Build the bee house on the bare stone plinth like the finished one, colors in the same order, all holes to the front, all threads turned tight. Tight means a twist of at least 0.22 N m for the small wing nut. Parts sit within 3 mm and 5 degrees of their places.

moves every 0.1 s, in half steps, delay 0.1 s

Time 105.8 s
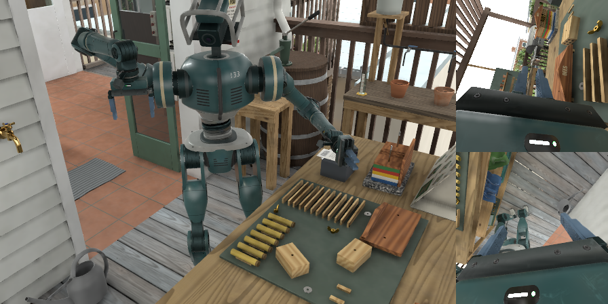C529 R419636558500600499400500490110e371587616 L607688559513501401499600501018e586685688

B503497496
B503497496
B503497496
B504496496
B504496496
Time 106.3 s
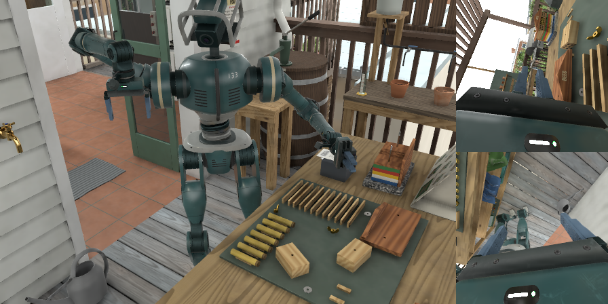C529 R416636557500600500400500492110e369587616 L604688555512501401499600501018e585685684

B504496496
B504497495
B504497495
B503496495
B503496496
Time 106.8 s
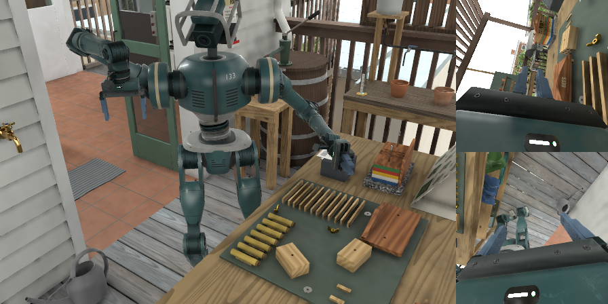C529 R413636555500600500400500494110e367587616 L601688551510501400499600501018e584685680

B504496496
B504496496
B504496495
B504496495
B504496495
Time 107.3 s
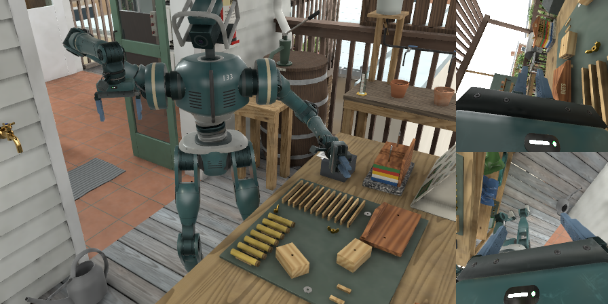C529 R409636555500600500400500495110e364587616 L597688547508501400499600501018e583685676

B504496496
B503497496
B503497496
B503497496
B503497496
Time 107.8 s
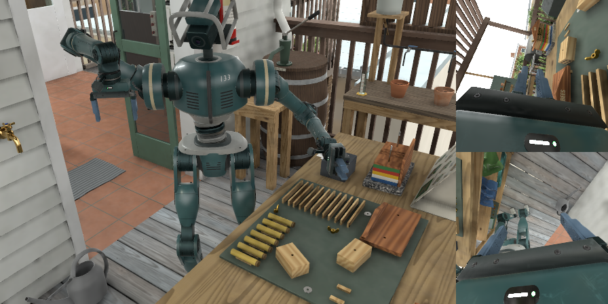C529 R406636554500600500400500497110e362587616 L594688543507501400499600501018e581685673

B503497497
B503497497
B503497497
B502498497
B502498498
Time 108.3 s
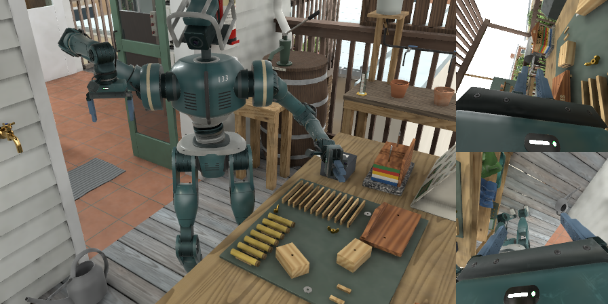C529 R403636553500600500400500498110e360587615 L591688540505501400499600501018e580685670

B502498498
B502498498
B501499498
B501499498
hold
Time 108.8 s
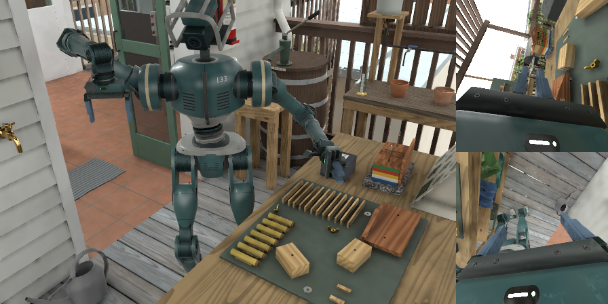C529 R402636553500600500400500499110e359587615 L589688538505501400499600501018e579685668

B501499499
hold
B501499499
B506494494
B514486484
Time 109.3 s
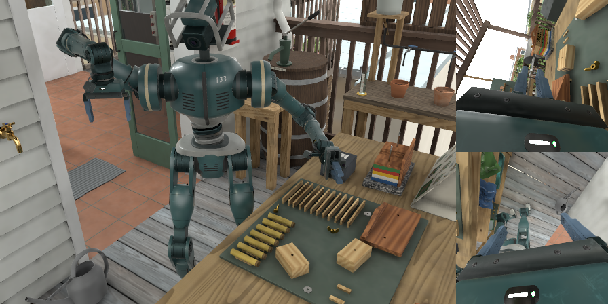C529 R401636553500600500400500499110e358587615 L588688537504501400499600501018e579685667

B522478474
B526473468
B526472468
B522477473
B515485482
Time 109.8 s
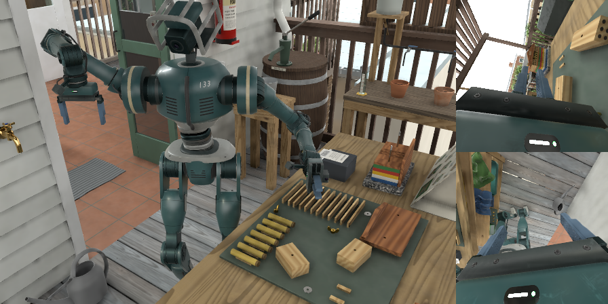C529 R379636548500600500400500509110e345587615 L564688514494501400500600501018e569685646

hold
hold
hold
hold
hold
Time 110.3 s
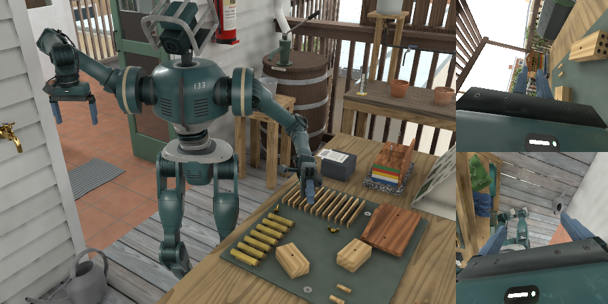C529 R376636548499600500401500512110e340587616 L560688510492501400499600501018e566685640

hold
hold
L512506498508498506540
L524512495517496511540
L534518492526494515540
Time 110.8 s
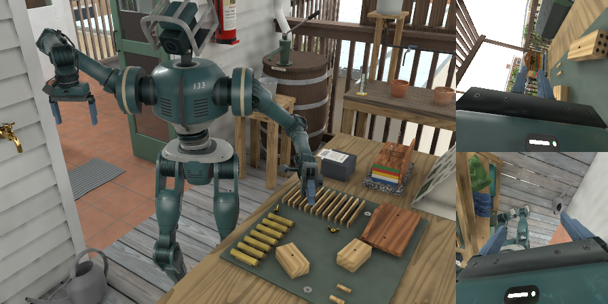C529 R375636548500600500401500512110e340587616 L561688510493505400496600505026e565685640

L539522490530492517540
L541522489531492519540
L540524488533492520500
L537522489533492520500
L535522489533492520500
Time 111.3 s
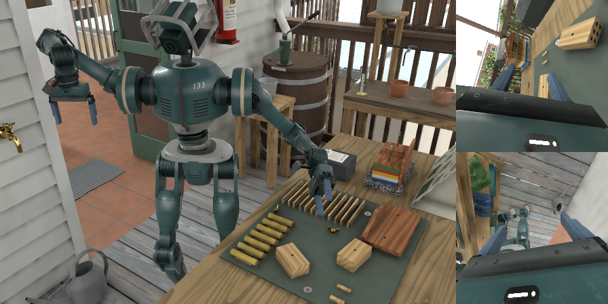C529 R375636548500600500401500512110e340587616 L571694507496532405479592532071e563691633

L533522488531492519500
L532522485531492519500
L530522485533494520500e545466456
L528522484533494520500
L527522483531492519500
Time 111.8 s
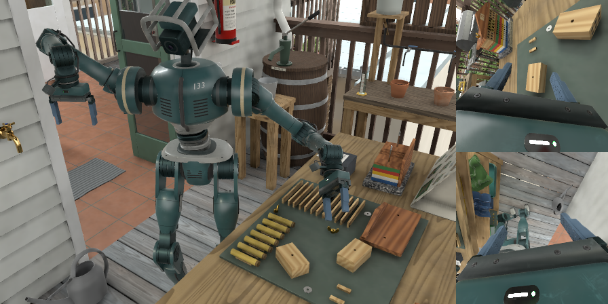C529 R375636548500600500401500512110e340587616 L580700503494558419460573555080e572685622

L525520482531492519500
L522520483531494519500
L521520481531494519500
L519520480531492519500
L519518480531492519500
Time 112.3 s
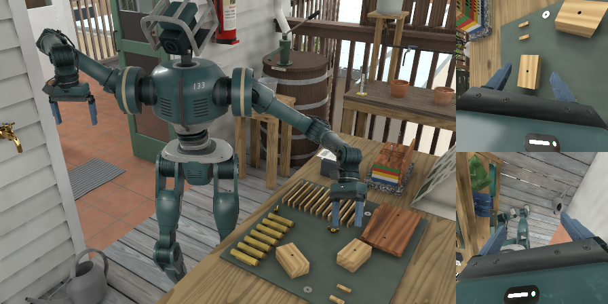C529 R375636548500600500401500512110e340587616 L586706498486577438445546569080e581675607

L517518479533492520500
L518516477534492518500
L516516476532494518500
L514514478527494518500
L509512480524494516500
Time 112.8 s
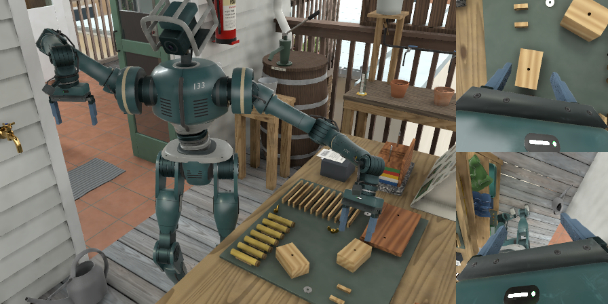C529 R375636548499600500401500512110e340587616 L591710492474589462434513574080e582667587

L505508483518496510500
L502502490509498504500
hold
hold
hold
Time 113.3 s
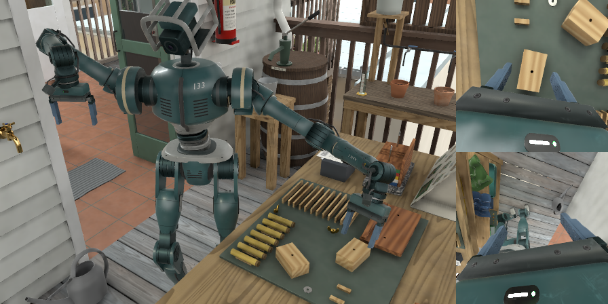C529 R375636548500600500401500512110e340587616 L592712490469591471432500573080e577665573

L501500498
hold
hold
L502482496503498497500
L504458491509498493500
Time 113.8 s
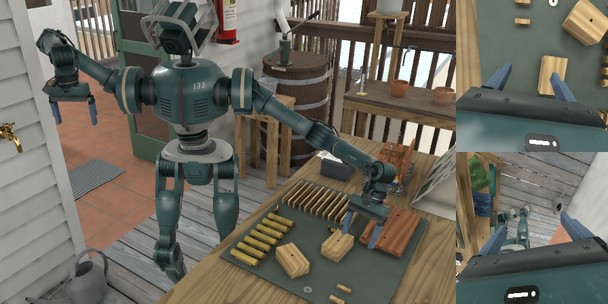C529 R375636548500600500401500512110e340587616 L592712490470591471432500573080e577665573

L501442492517496485500
L496444500522494479500
L485468515525494476500
L473502532525494476500
L464538545524494480500e503526523
